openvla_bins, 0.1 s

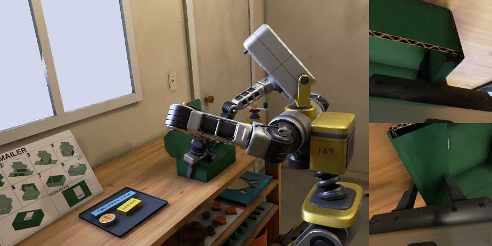R 151 125 1511, -32 93 19, -61 -4 -79, 60. L 27 223 1350, -21 85 49, -61 28 -74, 9. Base. Camera 622, -10 -95 -29

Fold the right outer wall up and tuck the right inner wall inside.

129 132 131 139 129 123 132 128 128 128 128 128 128 16 128 128 128
